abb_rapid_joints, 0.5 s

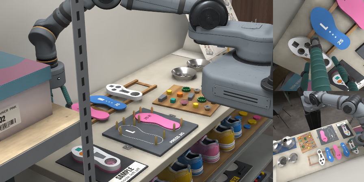R joints -11 -21 70 62 -15 57 24, 618 281 49, -1 -1 -100, -12 -99 1, 87. Torso joints 882. Camera -386 1154 740, 55 -73 -41, -80 -60 -2
MoveAbsJ [-10.7,-21.3,70.1,61.8,-15.2,56.8,24.0], vmax, fine, tool0;
g_MoveTo 86.7;
Set_torso [881.7];

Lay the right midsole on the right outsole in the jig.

MoveAbsJ [-10.7,-21.5,72.3,61.6,-14.1,54.0,25.1], vmax, fine, tool0;
g_MoveTo 64.7;
